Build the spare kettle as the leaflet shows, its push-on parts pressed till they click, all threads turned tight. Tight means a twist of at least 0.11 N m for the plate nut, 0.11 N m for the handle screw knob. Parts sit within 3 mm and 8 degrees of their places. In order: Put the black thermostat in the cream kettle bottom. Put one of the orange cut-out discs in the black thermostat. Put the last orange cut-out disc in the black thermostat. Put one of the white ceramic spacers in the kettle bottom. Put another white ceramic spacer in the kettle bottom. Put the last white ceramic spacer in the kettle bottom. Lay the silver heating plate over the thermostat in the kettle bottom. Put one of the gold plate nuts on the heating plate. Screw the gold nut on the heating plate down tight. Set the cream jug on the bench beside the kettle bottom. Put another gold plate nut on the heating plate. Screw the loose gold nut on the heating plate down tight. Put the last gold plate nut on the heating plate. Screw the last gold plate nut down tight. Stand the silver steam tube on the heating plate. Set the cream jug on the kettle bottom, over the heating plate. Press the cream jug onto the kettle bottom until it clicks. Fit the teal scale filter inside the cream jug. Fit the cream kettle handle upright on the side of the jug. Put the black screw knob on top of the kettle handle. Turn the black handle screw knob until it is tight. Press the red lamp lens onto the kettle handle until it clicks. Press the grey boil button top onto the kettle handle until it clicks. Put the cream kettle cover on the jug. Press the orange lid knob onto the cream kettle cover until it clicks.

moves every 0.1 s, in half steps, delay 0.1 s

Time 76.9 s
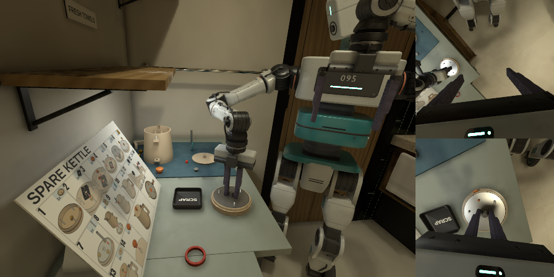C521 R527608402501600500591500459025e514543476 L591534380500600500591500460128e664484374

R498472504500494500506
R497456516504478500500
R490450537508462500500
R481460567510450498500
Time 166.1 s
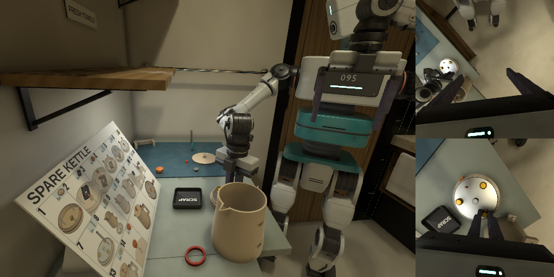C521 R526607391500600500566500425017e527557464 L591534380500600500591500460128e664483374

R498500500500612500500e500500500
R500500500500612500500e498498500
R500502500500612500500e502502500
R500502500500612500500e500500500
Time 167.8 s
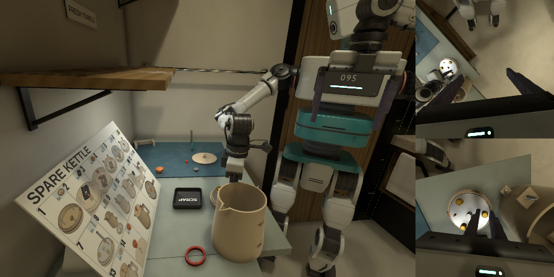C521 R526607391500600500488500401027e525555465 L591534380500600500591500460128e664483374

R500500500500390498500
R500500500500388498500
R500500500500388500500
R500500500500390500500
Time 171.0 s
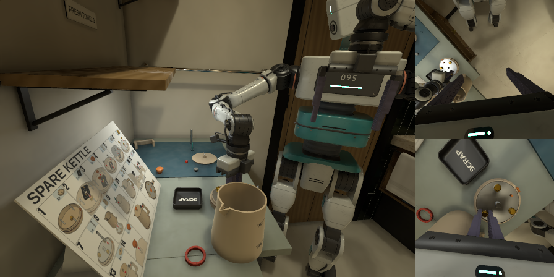C521 R526607391500600500579500562018e517543465 L591534380500600500591500460128e664483374

R500500502498620500500
R500500502500620500500e506512500
R502500500500618500500
R502500500500618500500
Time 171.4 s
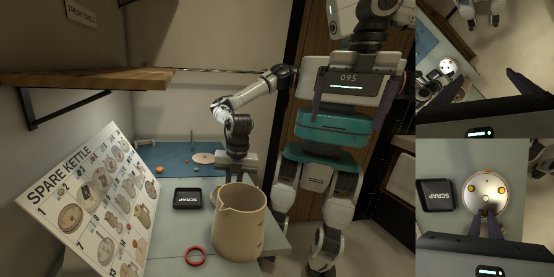C521 R526607391500600500597500477018e519546466 L591534380500600500591500460128e664483374

R502500500500620500500
R500500500500620500500
R500500500500618500500
R502500498500618500500e512518497
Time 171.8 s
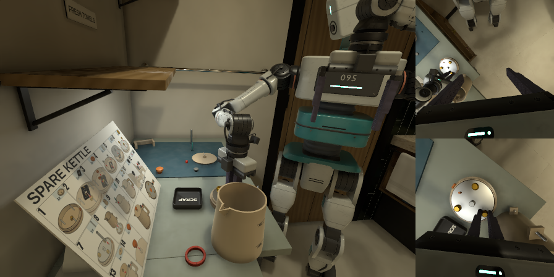C521 R526607391500600500543500410018e522551465 L591534380500600500591500460128e664483374

R502500498500620500500
R502500498500620500500
R500500498500618500500
R500500498500618500500
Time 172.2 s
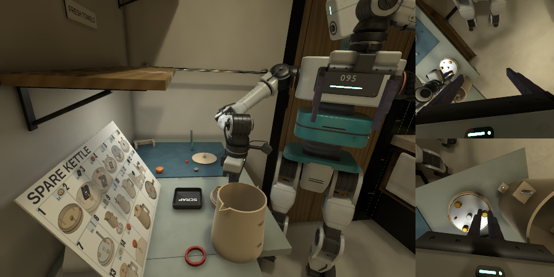C521 R526607391500600500456500410018e525555465 L591534380500600500591500460128e664483374

R500500498500610500510
R500500500500570500509
hold
R500500500500504500500
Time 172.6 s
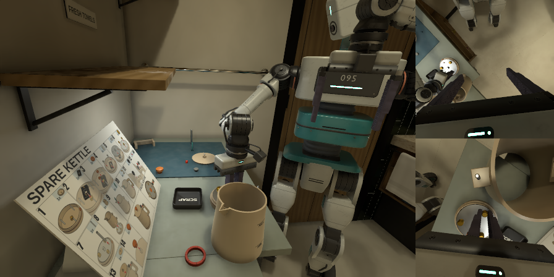C521 R526608391500600500411500454018e530560463 L591534380500600500591500460128e664483374

hold
hold
R500500500500490500500e492492504
R500500500500450500500
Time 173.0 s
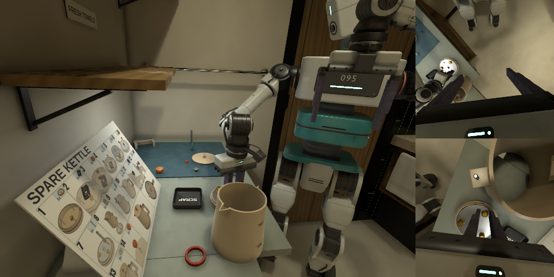C521 R526608391500600500411500454027e530560463 L591534380500600500591500460128e664483374

R500500498500406500500
R500500500500384500500
R500500500500382500500
R500500500500382500500
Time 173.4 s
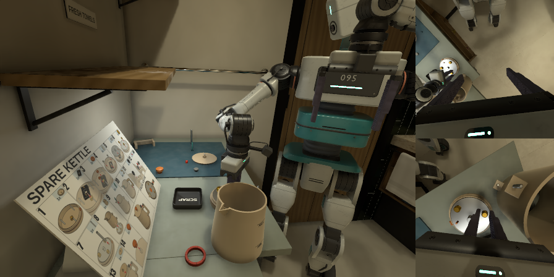C521 R526608391500600500461500408027e526556464 L591534380500600500591500460128e664483374

R500500500500380498500
R500500500500380498500
R500498500500382500500e482474503
R500500500500382500500
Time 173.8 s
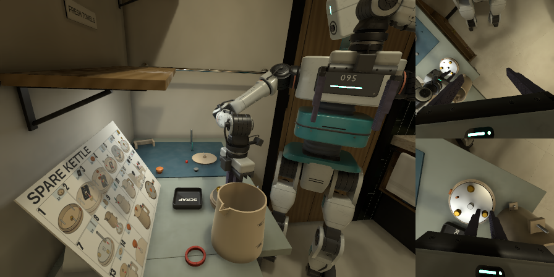C521 R526608391500600500548500412027e522551465 L591534380500600500591500460128e664483374

R500500500500382500500
R500500500500380500500
R500500500500380500500
R500500500500382500500
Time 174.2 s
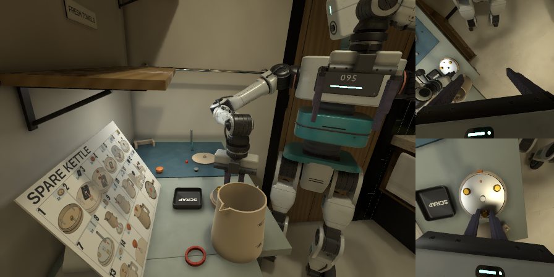C521 R526608391500600500599500483027e519547466 L591534380500600500591500460128e664483374

R500500500500382500500
R500500500500380500500
R500500500500380500500
R500500500500382500500
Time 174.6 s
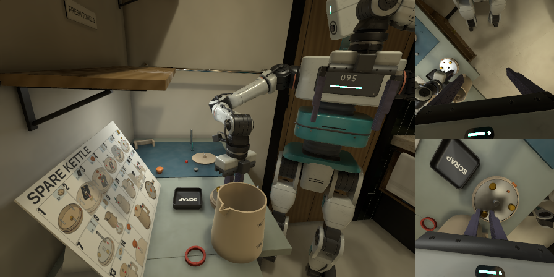C521 R526608391500600500575500566027e517543466 L591534380500600500591500460128e664483374

R500498500500382500500
R500500500500382500500e492480498
R500500500500380500500
R498500500500380500500
